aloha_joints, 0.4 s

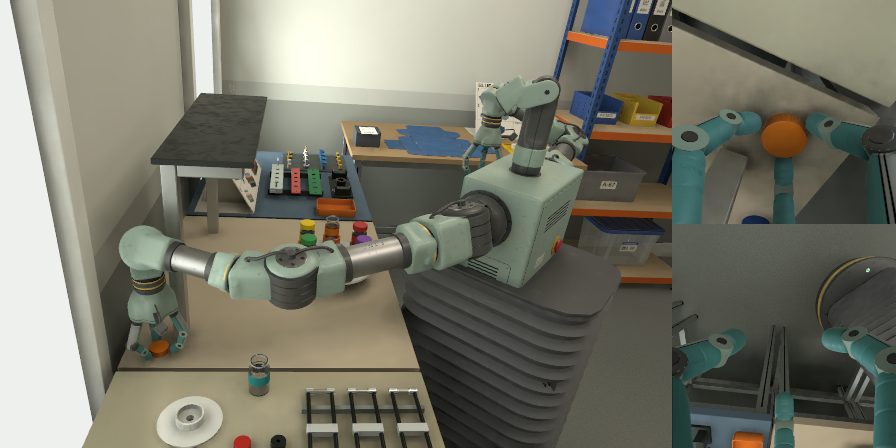R joints 101 86 -70 126 -133 150 48, 293 -427 1008, 0 0 -100, -40 92 0, 73, tips 0 -44 146, 39 22 146, -38 22 146. L joints 72 68 -63 47 -136 113 39, 451 667 836, 2 -5 -100, -14 99 -5, 44, tips 0 30 146, 26 -15 146, -25 -15 146. Torso joints 280. Base. Camera -309 1082 1539, 55 -71 -44, -76 -64 7
[1.254, 1.185, -1.106, 0.824, -2.369, 1.971, 0.678, 0.31, 0.000, 0.030, 0.146, 0.026, -0.015, 0.146, -0.025, -0.015, 0.146, 1.755, 1.507, -1.228, 2.191, -2.314, 2.618, 0.841, 0.51, 0.000, -0.044, 0.146, 0.039, 0.022, 0.146, -0.038, 0.022, 0.146, 0.280, 0.000, 0.000, 0.000]

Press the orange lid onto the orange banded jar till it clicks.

[1.251, 1.179, -1.104, 0.807, -2.360, 1.967, 0.660, 0.22, 0.000, 0.024, 0.146, 0.021, -0.012, 0.146, -0.018, -0.010, 0.146, 1.755, 1.505, -1.229, 2.190, -2.315, 2.619, 0.842, 0.51, 0.000, -0.045, 0.146, 0.040, 0.023, 0.146, -0.038, 0.022, 0.146, 0.280, 0.000, 0.000, -0.001]
